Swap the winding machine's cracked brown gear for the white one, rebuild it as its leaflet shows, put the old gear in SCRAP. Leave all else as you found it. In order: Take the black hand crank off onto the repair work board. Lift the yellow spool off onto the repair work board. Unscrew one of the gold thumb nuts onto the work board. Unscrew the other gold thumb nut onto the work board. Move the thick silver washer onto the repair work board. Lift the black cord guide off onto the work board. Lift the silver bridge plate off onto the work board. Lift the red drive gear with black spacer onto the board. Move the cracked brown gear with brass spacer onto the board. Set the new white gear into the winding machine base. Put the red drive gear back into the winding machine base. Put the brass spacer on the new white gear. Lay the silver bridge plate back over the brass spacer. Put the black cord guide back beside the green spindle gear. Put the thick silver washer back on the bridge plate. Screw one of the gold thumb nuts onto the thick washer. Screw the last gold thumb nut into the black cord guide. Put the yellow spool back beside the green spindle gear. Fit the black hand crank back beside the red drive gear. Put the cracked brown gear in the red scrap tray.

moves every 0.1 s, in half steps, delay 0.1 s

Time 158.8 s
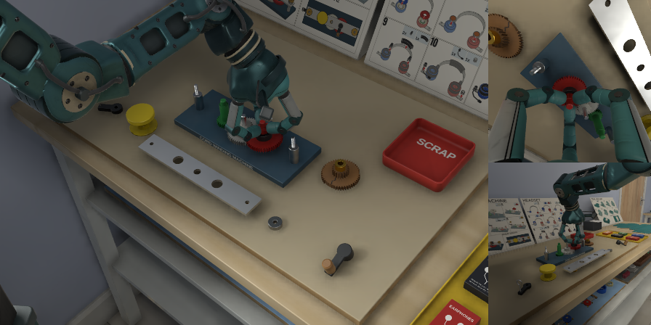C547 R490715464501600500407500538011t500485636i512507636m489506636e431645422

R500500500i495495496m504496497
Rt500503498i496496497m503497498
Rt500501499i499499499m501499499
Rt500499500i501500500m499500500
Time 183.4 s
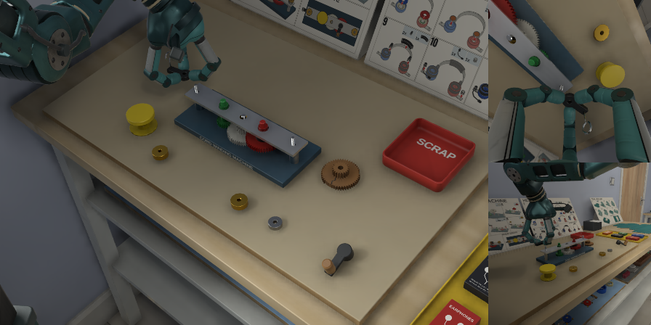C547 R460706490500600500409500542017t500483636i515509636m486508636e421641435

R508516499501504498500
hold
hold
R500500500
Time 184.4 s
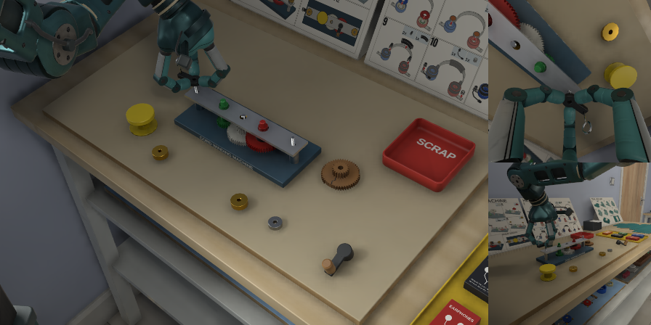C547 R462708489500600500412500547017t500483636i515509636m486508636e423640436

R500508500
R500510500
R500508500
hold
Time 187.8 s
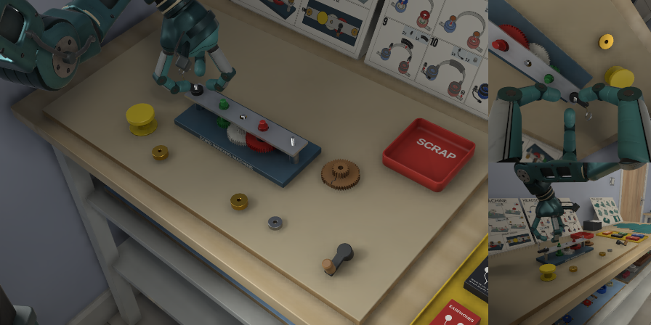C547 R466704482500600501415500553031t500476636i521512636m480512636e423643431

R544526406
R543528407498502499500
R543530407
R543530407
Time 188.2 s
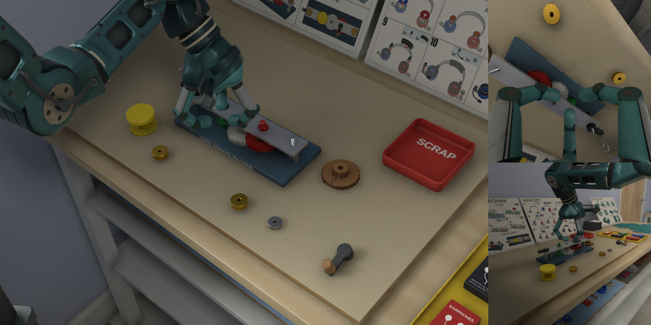C547 R475709462499600500416500554031t500476636i521512636m480512636e423648418

R543530407
R543528407501502498500
R543528407
R540526413498502499500
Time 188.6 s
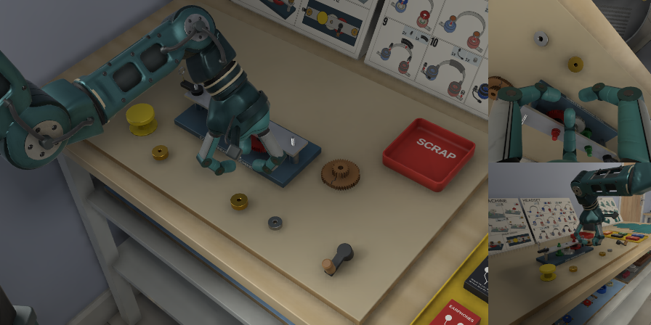C547 R484715443500600500416499555031t500476636i521512636m480512636e421651407

R537526421
R528520437
R518514458
R510506477
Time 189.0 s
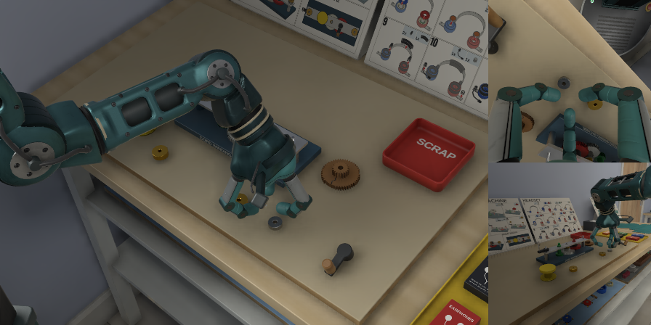C547 R491720426500600500417499555031t500476636i521512636m480512636e421652402

hold
hold
R500500500
hold
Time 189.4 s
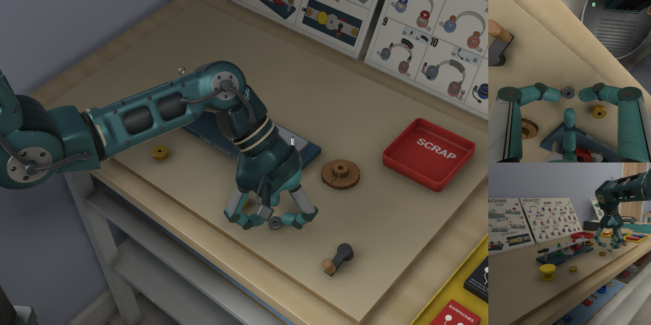C547 R493721423500600500417500555031t500476636i521512636m480512636e421652402

hold
R502514501500502500500
R502526501
R503528500
R503520500
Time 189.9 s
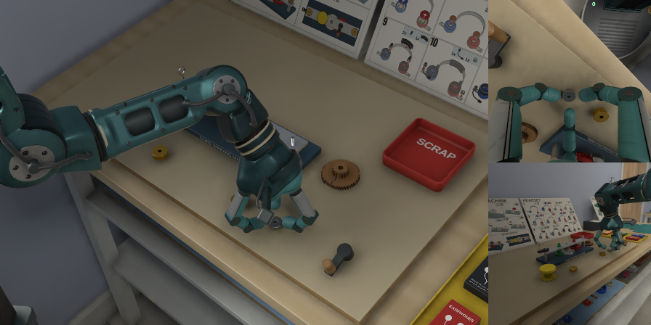C547 R493724423500600500417500556031t500476636i521512636m480512636e422651402

R502510501
hold
R500500500
Rt500502501i498499501m502499501
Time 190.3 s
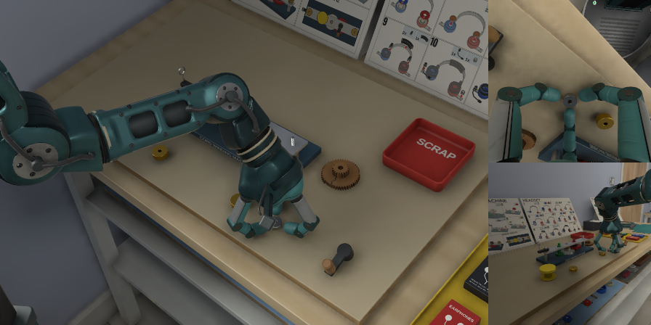C547 R493726423500600500417500556031t500476636i521512636m480512636e423651403

Rt500505501i496498501m504498501
hold
Rt500504500i495497500m505497500
Rt500504500i495497500m505497500
Ri495497500m505497500
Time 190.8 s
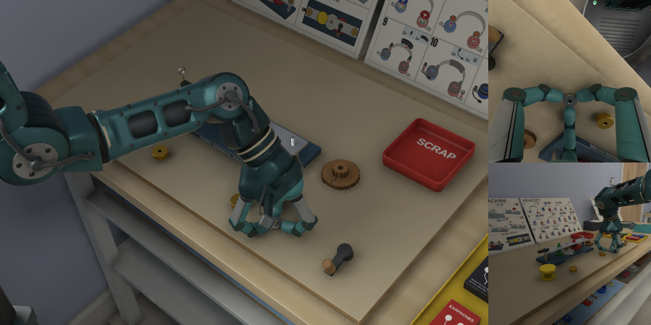C547 R493726423500600500417500556023t500481637i517510637m483510637e423651403

Rt500501500i499500500m501500500
R500504500500502500500t500501498i497498497m503498497
R500504500t500502497i495497496m505497496
hold
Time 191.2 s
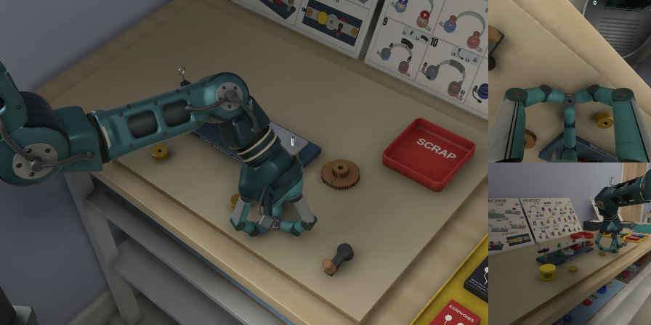C547 R493726423500600500418500557018t500482637i515509637m485508637e423651403

Ri496498498m504498498
hold
hold
R502474501
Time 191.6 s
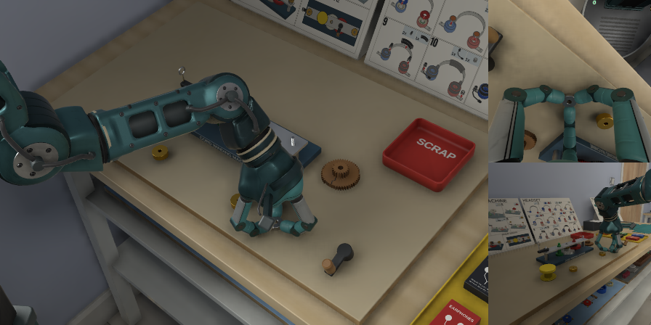C547 R493726423500600500418500557017t500482636i515508636m486508636e423651403

R502446507500498500500
R508424528500494500500
R515420553500490500500
R524434579500484500500
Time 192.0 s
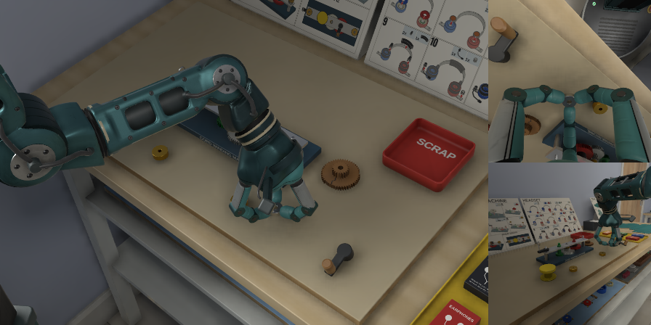C547 R494717425500600500417500555017t500482636i515508636m486508636e422651403

R529458596500480500500
R529480599499480502500
R527492589500482503500
R519502564502488501500
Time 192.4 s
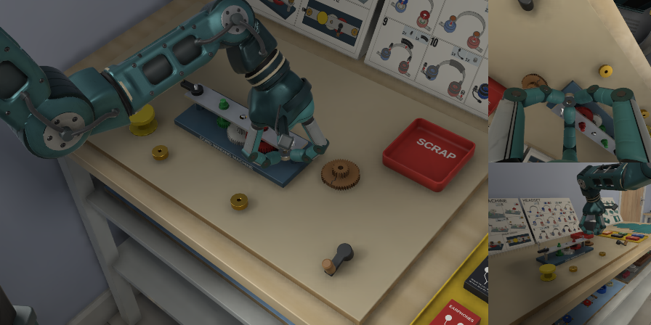C547 R499707444501600499410501544017t500482636i515508636m486508636e430648412

R510510538501492498500
R503508515
hold
hold
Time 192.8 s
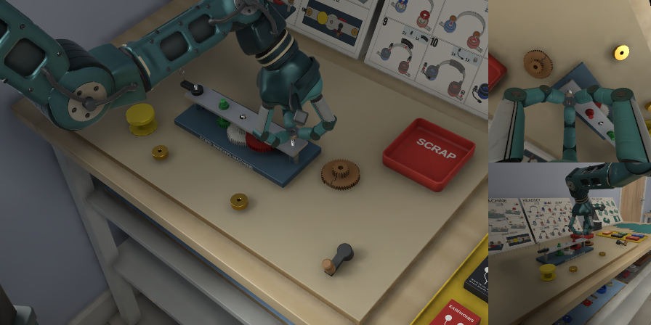C547 R502708453500600499408501538017t500482636i515508636m486508636e435645418

hold
hold
hold
hold
R498506499
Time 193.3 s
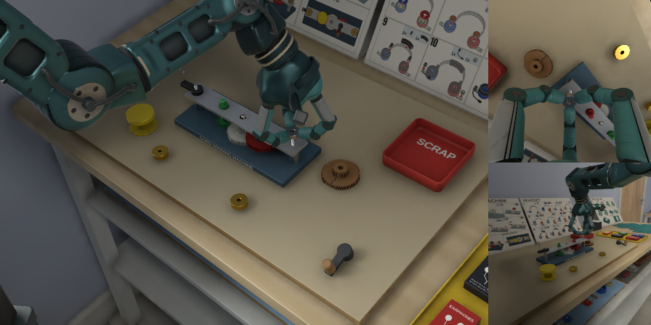C547 R502708453501600500408501538017t500482636i515508636m486508636e435645418

R500512500
R500514500
R503510500
R500506500
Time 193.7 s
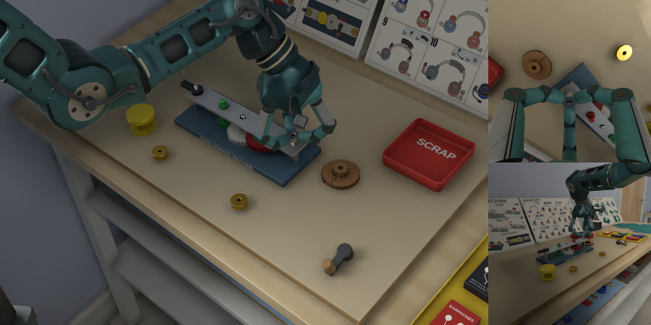C547 R502710453500600500408501538017t500482636i515508636m486508636e435645418

hold
hold
hold
hold
R500508500
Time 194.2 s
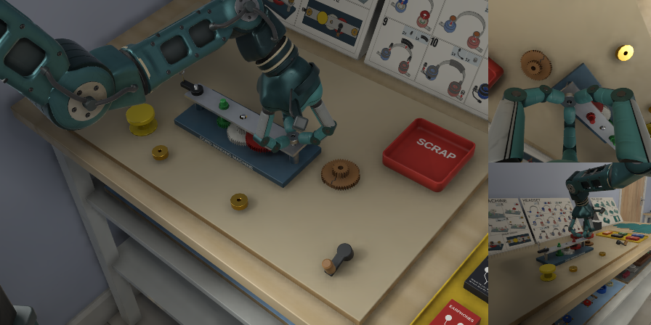C547 R502711453501600500408501538017t500482636i515508636m486508636e435645418

R500514500
R500514500i497497498m503497498
R500510500i497497498m503497498
R500506500i497497498m503497498
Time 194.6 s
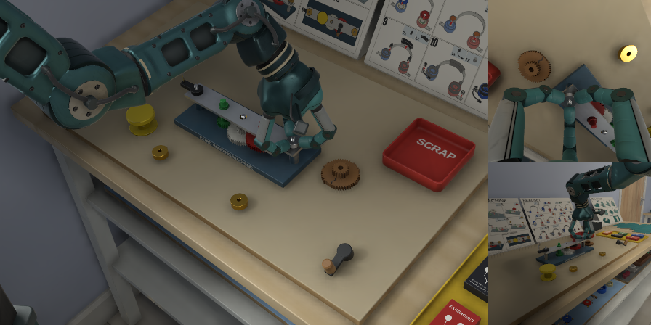C547 R502713453500600500408501538017t500482636i515508636m486508636e436644418

Ri497497498m503497498
Ri497497498m503497498
Ri497497498m503497498
Rt500501499i498498498m502498498
Rt500501500i499499500m501499500
Rt500499500i501500500m499500500
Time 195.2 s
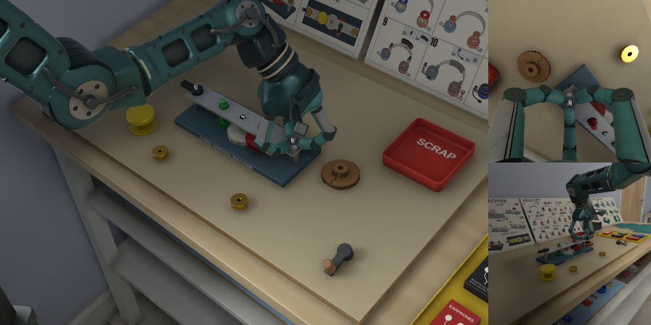C547 R502714453501600500408501538017t500482636i515508636m486508636e436644418

Rt500499500i501501500m499501500
Rt500498500i502501500m498501500
Rt500497500i502501500m498501500
Rt500495500i505503501m494503501
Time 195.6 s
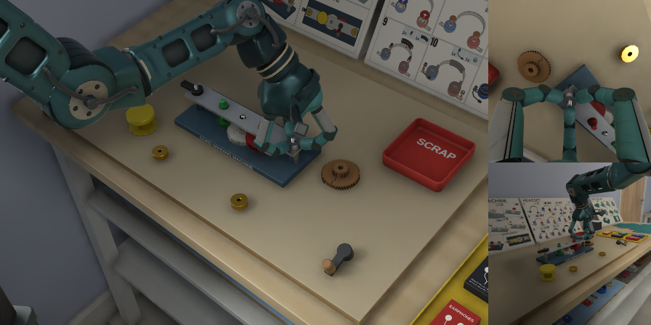C547 R502714453501600500408501538021t500480636i516509636m485509636e436644418

Rt500495500i506503501m494504501
Ri505503501m494504501
Rt500500501i504502501m495503501
R500498500
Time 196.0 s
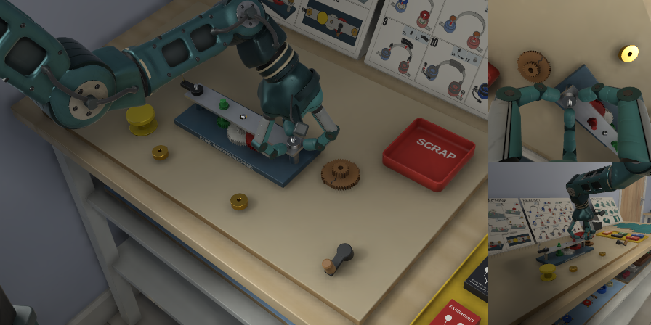C547 R502714453501600500408501538032t500475636i521512636m479512636e436644418

R498482499t500501500
R494468495t500498499i502501500m498501500
R476474479t500498500i501500500m499500500
R453494460m501500500
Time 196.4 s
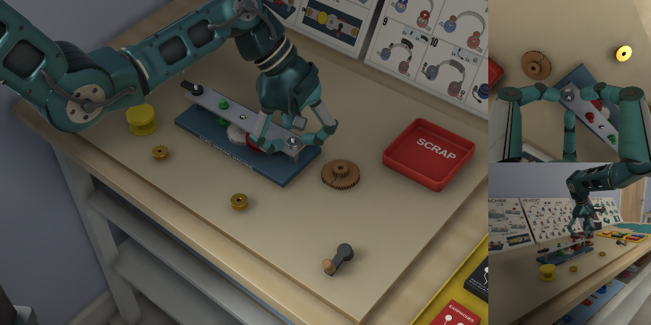C547 R501709452501600500408501538036t500475636i523513637m476514637e435645417

R435520447
R427538440
R429544442500498500500
R440540451
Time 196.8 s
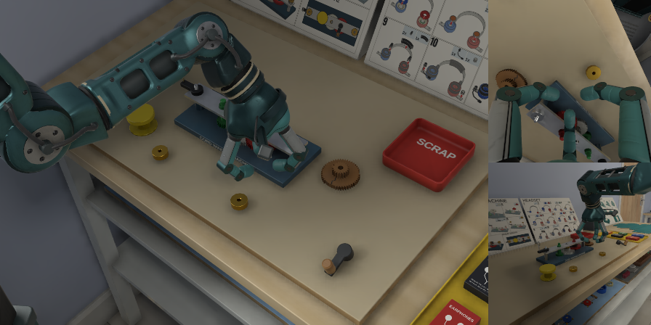C547 R488714441501600500408501538036t500474637i523513637m477513637e422651407

R456530465
R474518478
R488510490
R495504496
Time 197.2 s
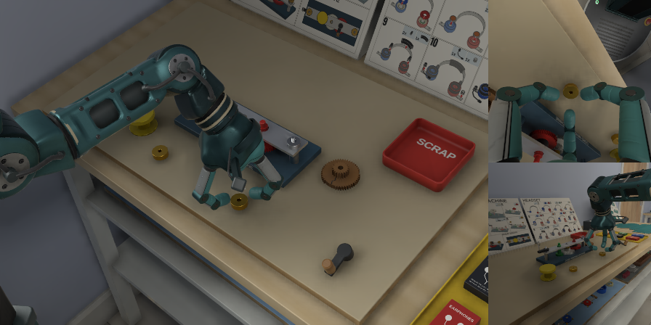C547 R479719434501600500407501538036t500474637i523513637m477513637e413653399

hold
hold
hold
R500514500
R500528500
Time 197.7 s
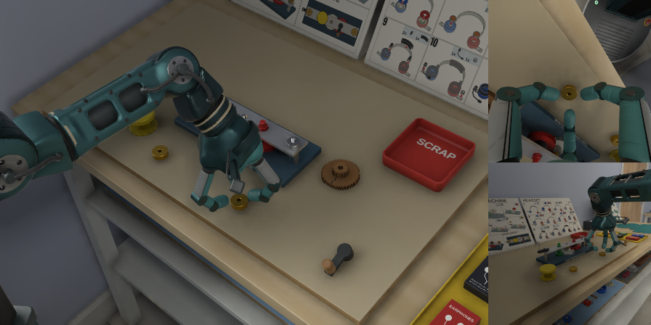C547 R479720434501600500407501538036t500474637i523513637m477513637e412653399

R501530498
R502522501
R500512500
hold
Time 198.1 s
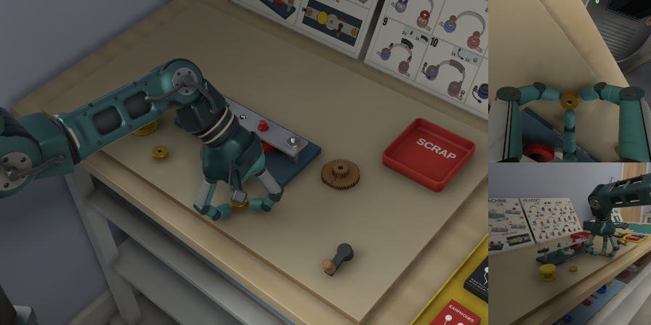C547 R479725434501600500407501538036t500474637i523513637m477513637e413653399

hold
Rt500503500i497498500m502499500
Rt500505500i495497500m504497500
Rt500505500
Rt500504500i495497500m504497500
